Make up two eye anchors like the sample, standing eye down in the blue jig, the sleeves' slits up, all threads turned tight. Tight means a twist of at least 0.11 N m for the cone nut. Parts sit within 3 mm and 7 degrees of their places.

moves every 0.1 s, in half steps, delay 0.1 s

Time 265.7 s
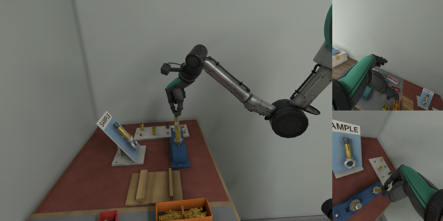C519 R504562424499600501445499583007t515527624i516554626m507543571r490540563l479540556e587563392 L533458285446560559578509562096t515512623i521394624m504394625r487393622l472396602e583487208

Rm500500497r500500497l500500498
Rm500500497r500500497l501501498
hold
Rt501515496m500500497r500501497l500501498
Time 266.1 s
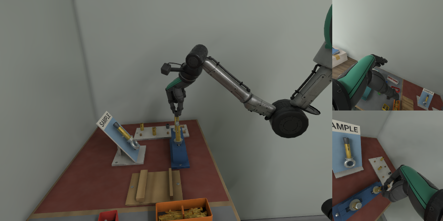C519 R504562424499600501445499583007t515526625i517554626m507543567r490540559l479541554e587563392 L533458285446560559578509562096t515512623i521394624m504394625r487393622l472396602e583487208

R500498500499502498500
R500498500499506498500
R500498500500508500500m500501498r499501499l500501498
R500498500500506500500
